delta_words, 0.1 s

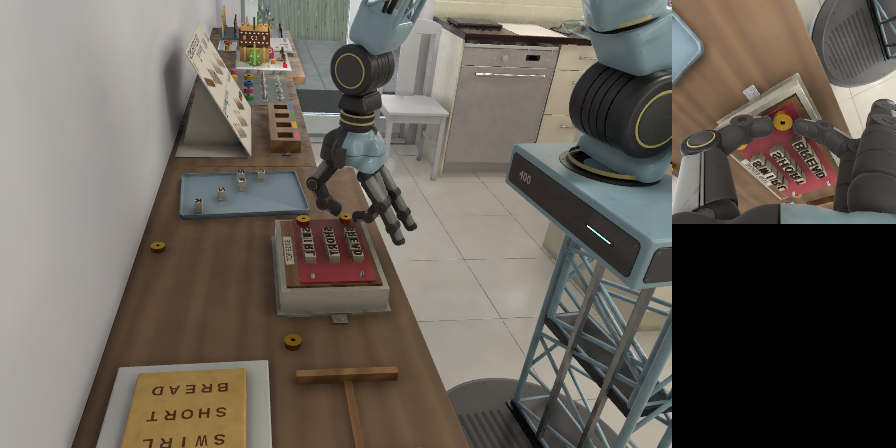R 51 476 893, -2 100 0, 90 2 -44, 23, tips 0 -25 158, 30 116 164, 0 22 160, -30 115 165. Base. Camera 545, 3 48 87, 100 -7 0

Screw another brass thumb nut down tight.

R right 1 up 2 away 1 ccw 3 open 1t500500500i500504497m500499500r500509493
